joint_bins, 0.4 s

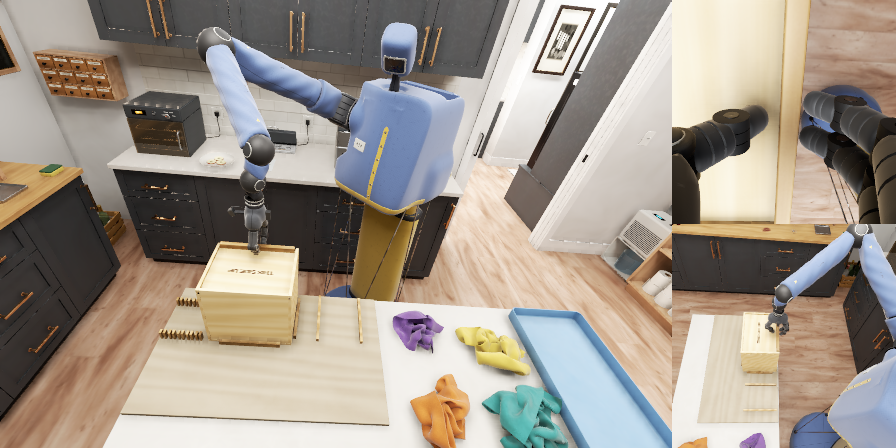R joints 118 18 -123 112 -61 16 -44, 684 -27 290, -1 -3 -100, -71 -70 3, 26, tips 0 -24 176, 15 24 178, -15 24 178. Torso joints 860. Base. Camera 1115 705 1016, -61 -53 -59, -70 70 9

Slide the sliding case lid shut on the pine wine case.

142 133 137 131 119 143 127 80 128 118 128 128 137 128 128 138 128 128 128 128 128
